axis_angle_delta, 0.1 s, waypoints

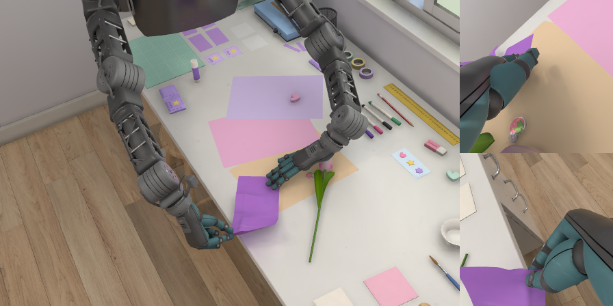R 785 -119 825, -8 78 -62, 77 -34 -54, 0, tips 14 39 125, 16 52 126, 6 43 68, -10 41 61. L 602 148 718, 1 -11 -99, 4 99 -11, 30, tips 55 -104 74, 27 -145 95, 4 -153 102, -17 -145 98. Base. Camera 1622 -254 1953, -69 14 -71, 30 95 -11

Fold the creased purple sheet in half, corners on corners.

right position: -0.2 -0.1 -0.5; rotation: -0.74 -0.43 -0.51 1.1; gripper: 0.0; thumb: 0.1 0.8 -0.2; index: 0.1 -0.7 -0.3; middle: 0.0 0.0 0.1; ring: 0.0 0.0 0.1
left position: -0.2 0.2 -0.6; rotation: 0.99 0.08 0.10 1.8; gripper: 1.6; thumb: 0.0 0.0 0.0; index: 0.0 0.0 0.0; middle: 0.0 1.0 1.1; ring: 0.0 0.0 0.0
base: 0.0 0.0 0.0
